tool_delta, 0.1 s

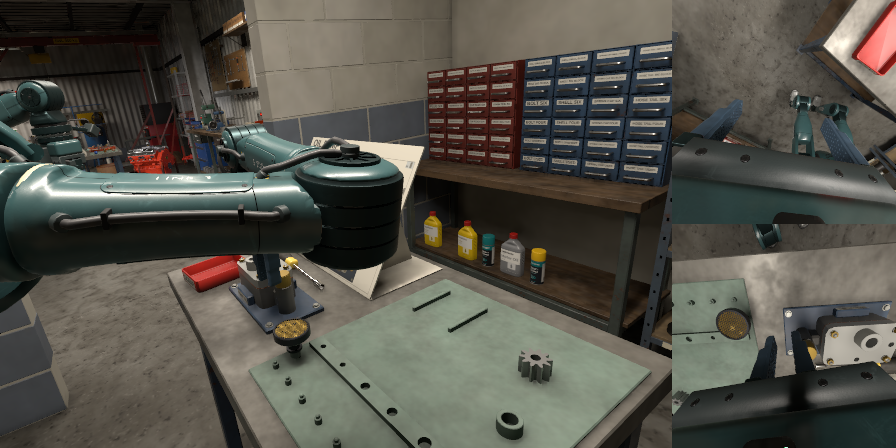R -139 274 573, 0 100 -1, -66 0 75, 22. L -586 162 815, 0 100 0, 82 0 -58, 110. Base. Camera 376, -3 33 94, 99 10 0

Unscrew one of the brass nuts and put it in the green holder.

R491531496500499560500 L500500500
